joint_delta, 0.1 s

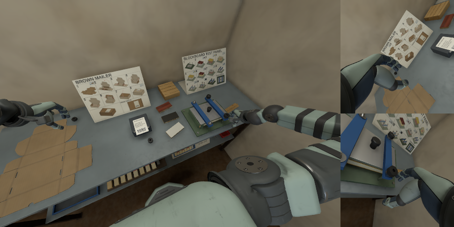R joints 40 113 108 119 27 23 -51, 330 -534 111, 0 1 -100, 83 -56 0, 65, tips 12 1 104, 20 79 105, 5 78 105, -8 34 55. L joints 161 47 36 118 50 -10 -34, 482 242 350, 1 0 -100, -99 17 -1, 36, tips 12 -15 104, 20 -63 105, 6 -63 105, -8 -34 55. Torso joints 820. Base. Head -23 53. Camera 120 -30 695, 56 -23 -80, -39 -92 0

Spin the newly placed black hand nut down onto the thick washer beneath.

R494502505535506528519499t500500500i500499500m500501500r500500500 L496499500497498501498499t500500500m500500500r500500500
